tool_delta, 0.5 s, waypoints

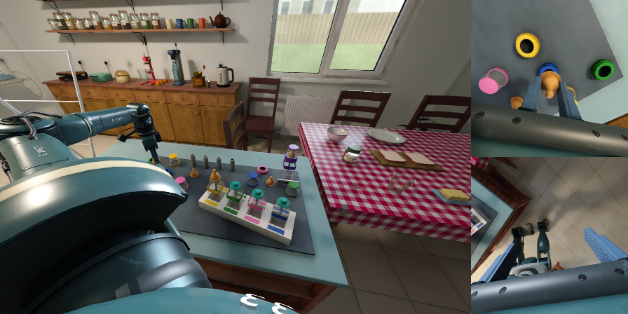R 453 56 -35, 0 100 0, 69 0 -72, 110. L -350 415 564, 0 100 1, -50 -1 87, 27. Base. Head 46 36. Camera 531, 0 59 81, 100 0 0

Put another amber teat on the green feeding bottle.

R500500500 L405349437500501496496 B500500500
